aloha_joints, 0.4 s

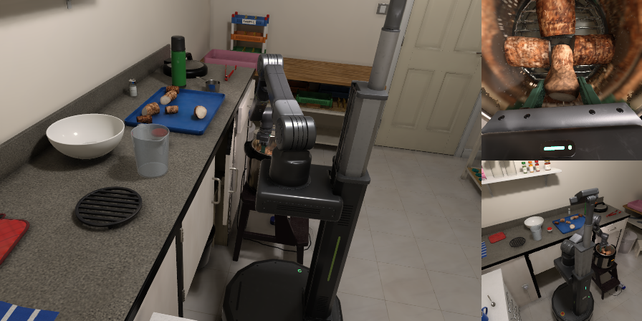R joints 74 81 59 0 40 112, 166 -606 696, 0 0 -100, 10 100 0, 57. Torso joints 530. Base. Camera 154 1137 1640, 7 -86 -50, -99 -11 6
[1.290, 1.410, 1.031, -0.003, 0.702, 1.953, 0.52, 0.530, 0.000, 0.000, 0.000]

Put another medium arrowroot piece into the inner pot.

[1.290, 1.454, 1.003, -0.002, 0.689, 1.952, 0.64, 0.530, 0.000, 0.000, 0.000]
